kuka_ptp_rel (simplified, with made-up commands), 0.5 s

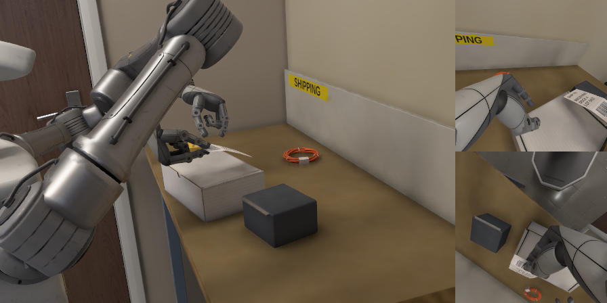R joints 127 28 -91 105 -90 90 118, 508 24 158, 92 -33 -22, -22 2 -97, 0, tips 17 44 134, 18 55 135, 7 48 68, -11 46 61. L joints 62 60 -34 83 -72 74 -155, 632 169 140, -35 -57 -75, -91 39 13, 15, tips 15 -29 134, 16 -73 136, 7 -47 80, -11 -44 71. Torso joints 549. Base. Camera -45 -881 506, 53 78 -32, 81 -59 -9

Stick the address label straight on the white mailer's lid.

R: PTP_REL {A1 0.30, A2 -9.55, A3 0.91, A4 -11.93, A5 0.53, A6 0.73, A7 -2.54}
L: PTP_REL {A1 0.12, A2 -0.07, A3 -0.08, A4 0.05, A5 -0.10, A6 -0.01, A7 0.16}
